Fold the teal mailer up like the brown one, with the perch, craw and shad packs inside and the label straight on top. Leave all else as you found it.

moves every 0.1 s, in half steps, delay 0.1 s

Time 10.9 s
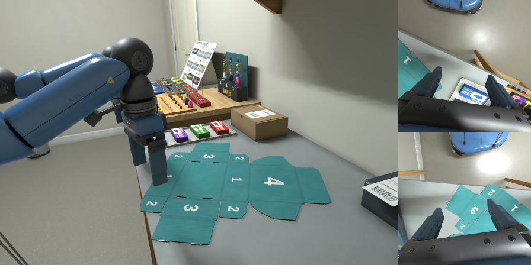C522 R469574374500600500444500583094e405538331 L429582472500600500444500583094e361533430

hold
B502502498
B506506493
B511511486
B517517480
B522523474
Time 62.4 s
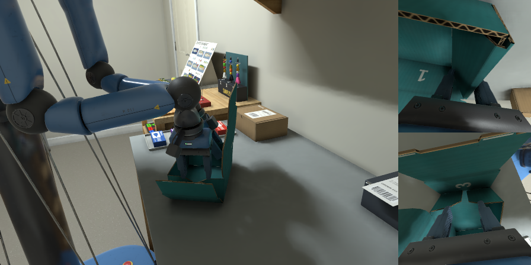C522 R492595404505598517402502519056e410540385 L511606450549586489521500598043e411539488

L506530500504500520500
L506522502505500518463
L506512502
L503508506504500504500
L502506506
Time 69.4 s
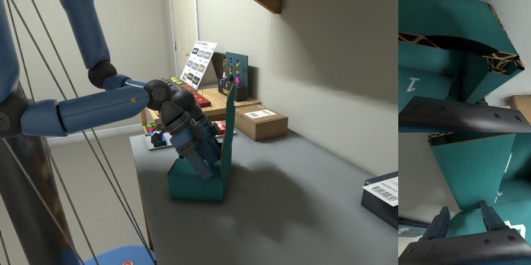C522 R502594403552585489520500598066e397540382 L512610451550586490520500598014e412539488

R497548490500500500486
R495546492
R494544496500500502477
R498538498501500510500
R500534500505500518489
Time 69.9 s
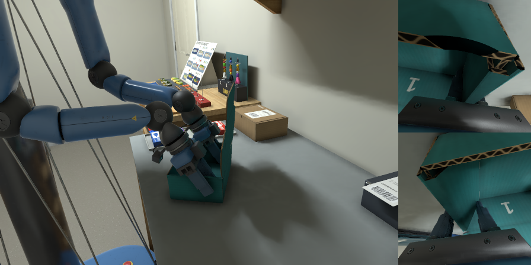C522 R501606402550586490520500598043e398540382 L512610451550586490520500598014e412539487

R502526500504500520500
R500520496503500518463
R500510496501498512500
R497508492
R498506494
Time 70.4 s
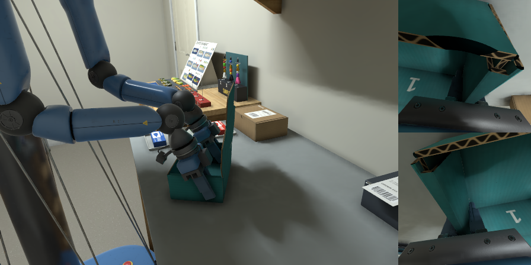C522 R501609401539592495520497598016e402540384 L512610452550586490520499598014e412539487

R498502494
R500498496
R500496498
hold
R502496498500500500500
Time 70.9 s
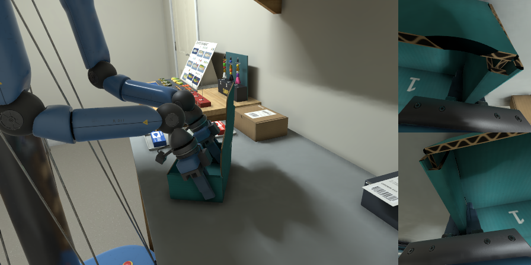C522 R501609401538592492520500598013e403540384 L512610452550586490520500598014e411539488

hold
hold
R500504498497500486508 L498506500
R500512498496500472500 L496504500
R502520498496500472500 L496504500
R498532498497500482500
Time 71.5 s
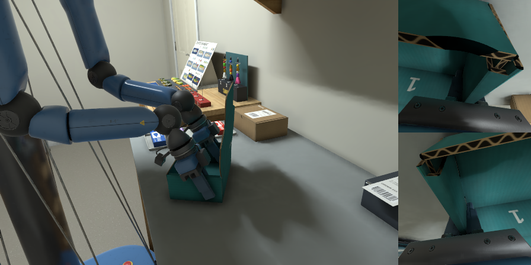C522 R501609400545589491520500598014e400540383 L512610452551586490520500598014e411539488

R498540496 L498504498498500496500
R498538496498500498508
R498538496 L500504496
hold
hold
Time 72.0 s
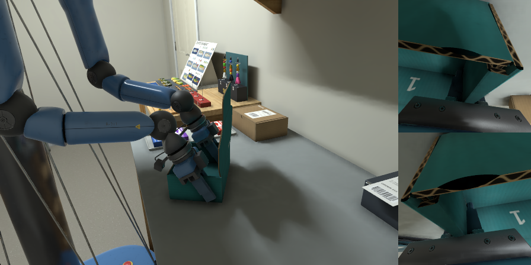C522 R501610401549587490519500598014e399540383 L511610452551586490519500598014e411539488

R498522496499502492516 L502502496498502496516
R496512496 L502500496
R494500496 L502498496
R494492496 L502496498
R496492498
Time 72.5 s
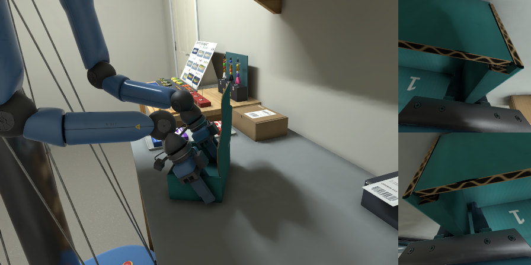C522 R501610401549586490520500598030e397540382 L512610452551585490520500598030e410540488

R496488500498500496500 L494490500500500500500
R480458504502500504500 L474450504501500508500
R461426505503500512504 L453408512503498516540
R454414498503496516500 L452408526502486524500
R457422488503490518500 L463432539500474528500
